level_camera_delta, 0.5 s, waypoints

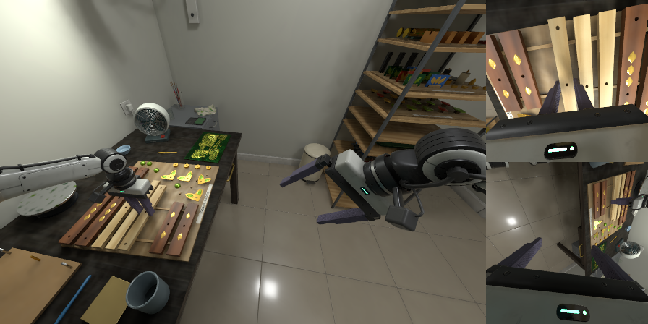R 158 350 253, -46 83 32, -71 -56 43, 128. L -377 555 351, 0 100 0, -99 0 11, 32. Base. Camera 597, 0 65 76, 100 0 0

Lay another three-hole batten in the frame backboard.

R500500500 L429455457500468500468 B500500500
